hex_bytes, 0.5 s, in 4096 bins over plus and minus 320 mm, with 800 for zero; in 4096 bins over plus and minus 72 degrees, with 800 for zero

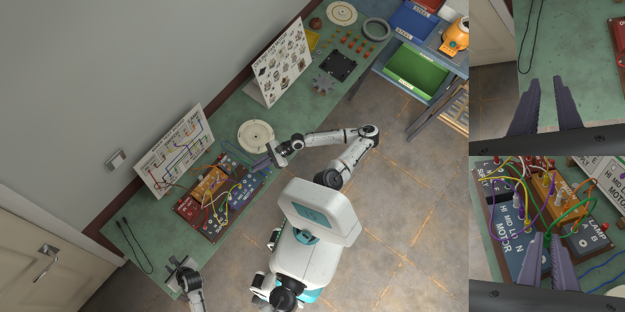R 167 1696 648, -73 63 -27, -35 0 94, 11. L -184 1613 190, -40 86 32, 63 0 78, 20. Base. Camera 1825, 4 92 39, 100 -5 0

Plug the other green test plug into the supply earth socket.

7447F58947FB7F47F8FF3800800800800800800D72800800800
